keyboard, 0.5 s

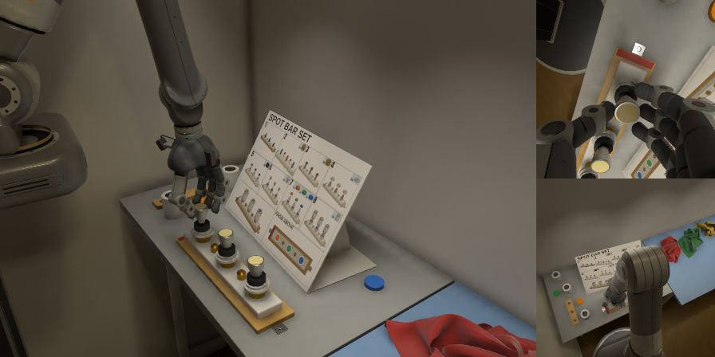R -169 536 944, 3 100 3, 60 -5 80, 30, tips 0 -26 175, 30 20 177, 0 27 178, -30 21 177. Camera 664, -1 45 90, 100 2 0

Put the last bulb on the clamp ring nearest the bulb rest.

> f8 x15
